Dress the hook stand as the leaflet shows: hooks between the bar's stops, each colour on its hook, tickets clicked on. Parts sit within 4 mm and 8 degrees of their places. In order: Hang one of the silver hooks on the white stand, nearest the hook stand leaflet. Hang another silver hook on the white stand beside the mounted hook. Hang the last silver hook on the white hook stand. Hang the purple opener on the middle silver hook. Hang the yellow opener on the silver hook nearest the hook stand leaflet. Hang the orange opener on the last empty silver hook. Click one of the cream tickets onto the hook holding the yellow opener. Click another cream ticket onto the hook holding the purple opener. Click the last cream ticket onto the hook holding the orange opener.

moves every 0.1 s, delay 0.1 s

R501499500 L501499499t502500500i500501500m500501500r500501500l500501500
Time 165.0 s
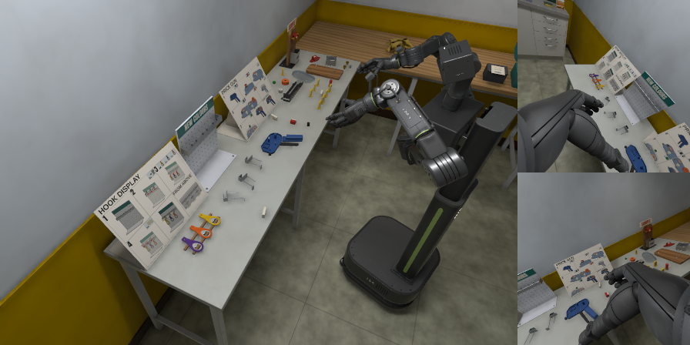C545 R620687600424554463461507592081t513490603i518589604m503590605r489590602l476588586e719675643 L572676511452549573564462567081t513510603i518411604m503411605r489410602l476412586e636670430

Lt500486501i500502500m500514500r500510501l500511505
Lt499476502i500504501r500519503l498514506
R502500499 L502500500t499463500i500507501r498519502l496517506
Lt500471499i500508501r498519500l498517504
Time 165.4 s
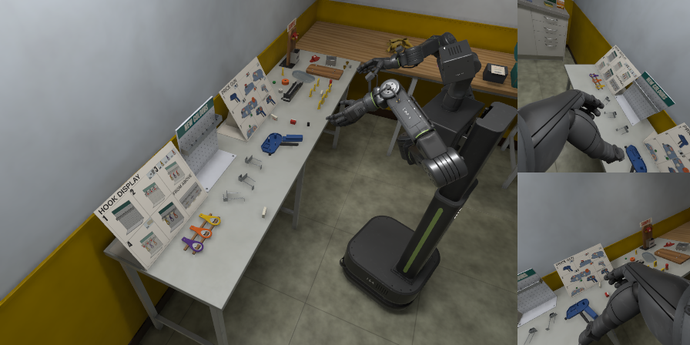C545 R620687600425554463461507592081t513490603i518589604m503590605r489590602l476588586e719675643 L572676511452549573563462567055t512487606i518416605m503424605r489427605l474426592e636670430

Lr499519498l500517502
Li500506500r501518496l503516500
Lt500498500i500505500r502517495l505516498
Lr502516493l506515497
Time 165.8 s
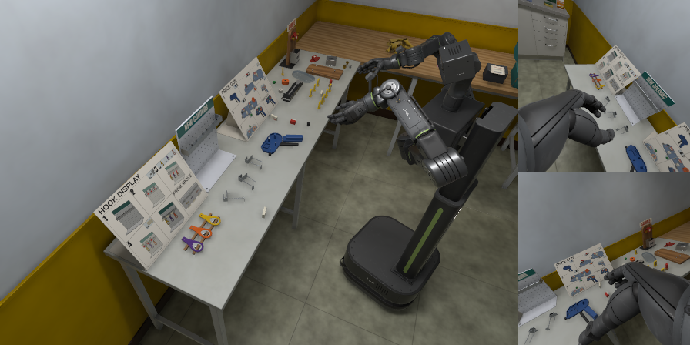C545 R620687600425554463461507592081t513490603i518589604m503590605r489590602l476588586e719675643 L572676511452549573563462567033t513469604i518424606m503424605r489450601l476448593e636670430

Lr502515492l506514495
Lr502514490l505514494
Lr502513489l505513493
Lr502512488l504510493
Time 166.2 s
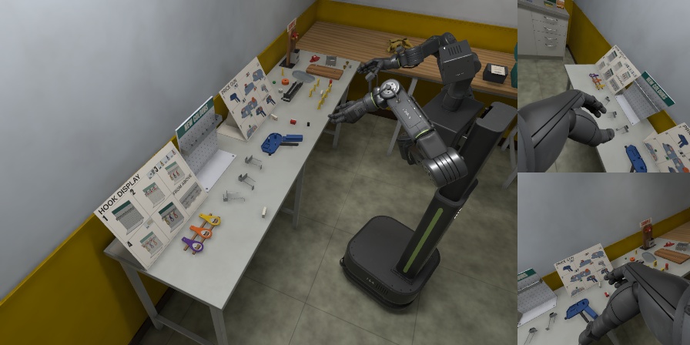C545 R620687600425554463461507592081t513490603i518589604m503590605r489590602l476588586e719675643 L572676511452549573563462567032t513469604i518426606m503424605r491468589l483466587e636670430

Lr502510488l503506494
Lr501506490l502503495
Lr500503492l502502496
Lr500501493l502502496
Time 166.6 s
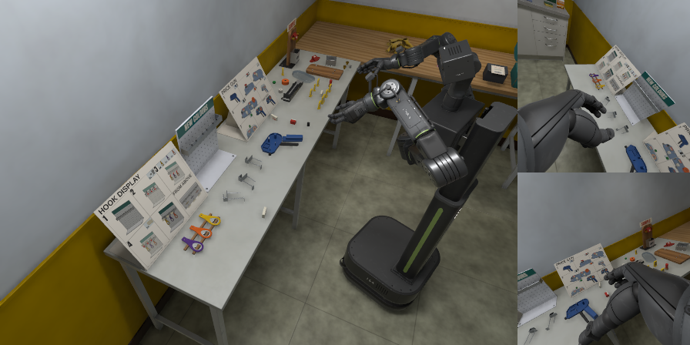C545 R620687600425554463461507592081t513490603i518589604m503590605r489590602l476588586e719675643 L572676511452549573563462567032t513469604i518426606m503424605r493478576l484473579e636670430

L502499499r500501494l502501495
Lr500500494l502501496
L502498499r500499494l502501495
Lr500499495l502501495
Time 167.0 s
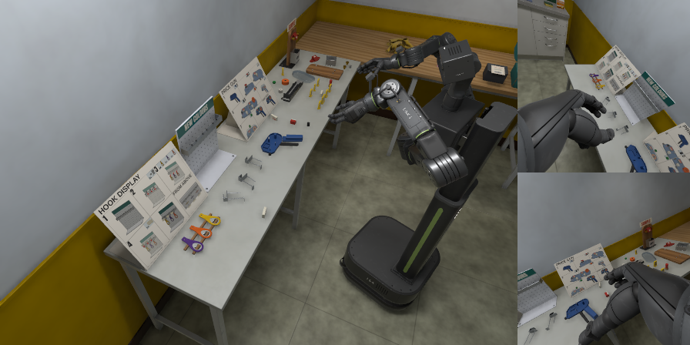C545 R620687600425554463461507592081t513490603i518589604m503590605r489590602l476588586e719675643 L572676511452549573563462567032t513469604i518426606m503424605r493478568l485475573e636670430

Lr500499495l502500495
Lr500498495l502500495
Lr499498495l502500495
L501500499r499498496l502500495
L496502494502500502500r499497496l501500495e506505497
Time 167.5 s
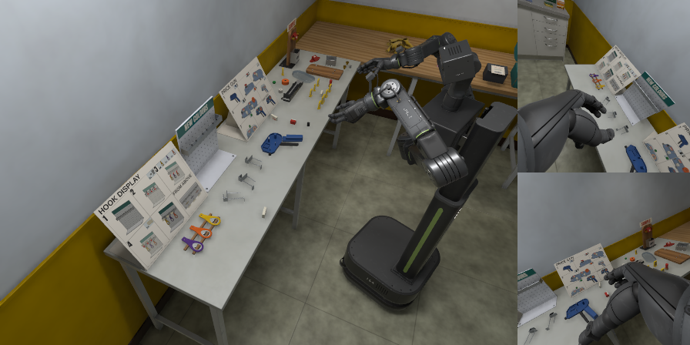C545 R620687600425554463461507592081t513490603i518589604m503590605r489590602l476588586e719675643 L572675511452549573563462567032t513469604i518426606m503424605r493475560l485476566e636670430

L489506488503501503500r500497496l501499495e507514492
L480512478505501506500r500498498l501499495e508528486
R501499499 L471519470506501508500l501499495e508538483
L464527464505501510500l501499495e505551481
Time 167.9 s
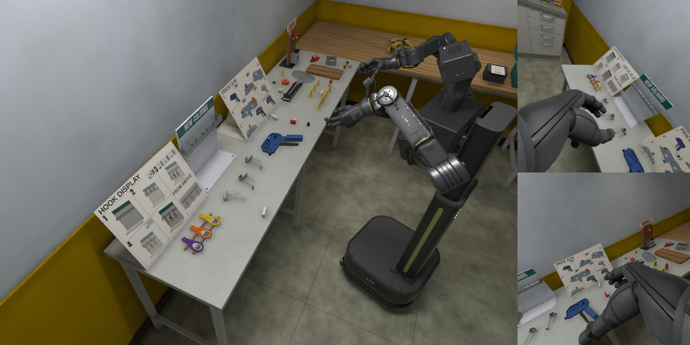C545 R620687600425554463460507592081t513490603i518589604m503590605r489590602l476588586e719675643 L566679505451542576567462564032t513469604i518426606m503424605r493472556l485475559e639678426

L460534461503501511500l500498496e502557484
L460540462500500511500l500498496e504552488
L461544463497499511500l500498496
L463547464494499510500l500498496
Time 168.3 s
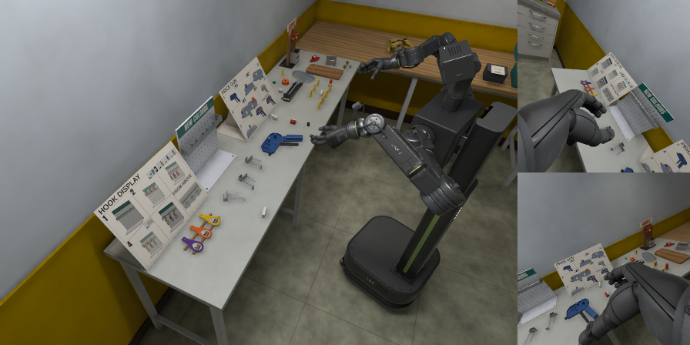C545 R620687600425554463460507592081t513490603i518589604m503590605r489590602l476588586e719675643 L552691492447535577572470563032t513469604i518426606m503424605r493472556l484473554e641695422

L464548465491499509500l500498497
L465550465488499508500
L465551466485500507500
L466553467484501506500
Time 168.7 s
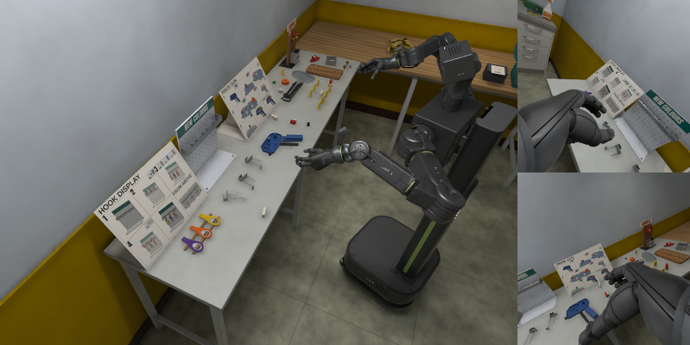C545 R620687600425554463461507592081t513490603i518589604m503590605r489590602l476588586e719675643 L540707481444538573574485565032t513469604i518426606m503424605r493472556l483471551e642700421

L467554469482502505500
L468554470481503504500
L469555470480505504500
L470556471479506503500
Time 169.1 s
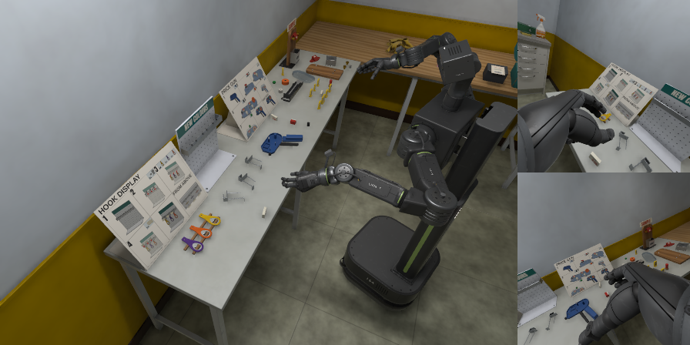C545 R620687600425554463461507592081t513490603i518589604m503590605r489590602l476588586e719675643 L528726470444550567577502563032t513469604i518426606m503424605r493472556l483471551e638703421

L470557472478508502500
L471557473478509502500
L472557474479510501500
L475555477480510501500
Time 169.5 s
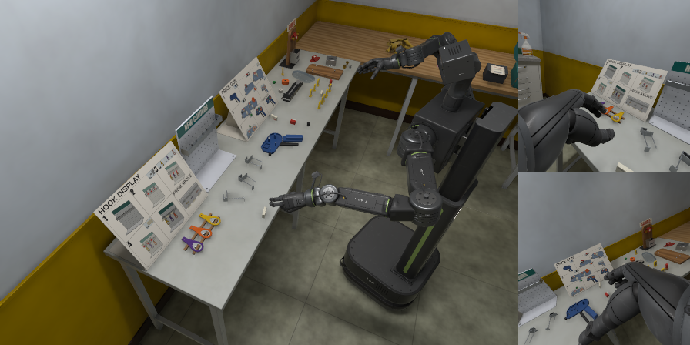C545 R620687600425554463461507592081t513490603i518589604m503590605r489590602l476588586e719675643 L518746461450564559583518552032t513469604i518426606m503424605r493472556l483471551e629706423

L479549480482509501500
L484538485486507501500
L490526489490505500500
L495514494
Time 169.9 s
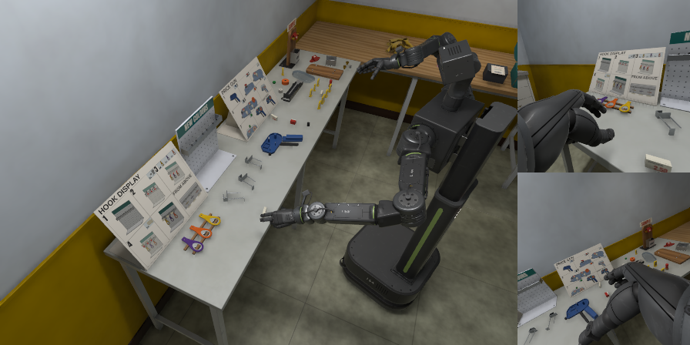C545 R620687600425554463461507592081t513490603i518589604m503590605r489590602l476588586e719675643 L512761455455573552588526540032t513469604i518426606m503424605r493472556l483471551e621709425

L498506497
hold
hold
hold
B501500500
